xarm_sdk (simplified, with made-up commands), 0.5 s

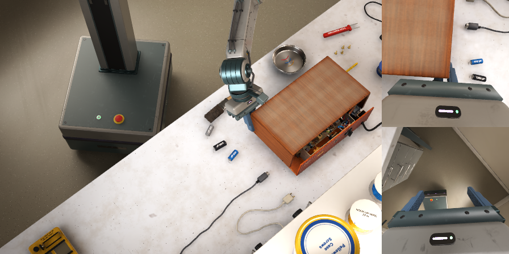R 724 -239 174, 0 0 -100, 0 -100 0, 110. L 494 605 50, 33 32 -89, 70 -71 0, 8. Camera 1223 530 1474, -44 -7 -89, -10 99 -3
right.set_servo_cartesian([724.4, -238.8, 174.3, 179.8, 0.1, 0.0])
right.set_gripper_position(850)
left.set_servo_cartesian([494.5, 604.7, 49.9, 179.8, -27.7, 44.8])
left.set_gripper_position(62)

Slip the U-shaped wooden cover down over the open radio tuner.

right.set_servo_cartesian([724.1, -239.0, 174.5, 179.9, 0.1, 0.0])
left.set_servo_cartesian([493.6, 604.1, 37.3, 181.4, -29.2, 44.1])
left.set_gripper_position(0)
